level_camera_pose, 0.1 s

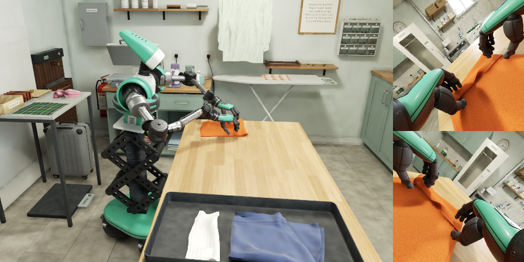R 208 701 1795, 38 92 7, 90 -39 21, 30, tips 15 24 124, 21 69 125, 4 70 125, -13 69 121, -28 71 109. L 226 699 1953, 36 92 -17, -82 40 42, 31, tips 15 -24 124, 21 -70 125, 4 -70 125, -13 -70 121, -28 -71 109. Base. Camera 879, 0 37 93, 100 0 0
R552675699538592507590461521030t500500500i500500500m500500500r500500500l500500500 L556675738536592483418540542031t500500500i500500500m500500500r500500500l500500500 B500500500

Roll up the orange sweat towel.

R551675698528596506593471522030i500501500r500501500 L555675739527595487415530544030i500501500l500500501
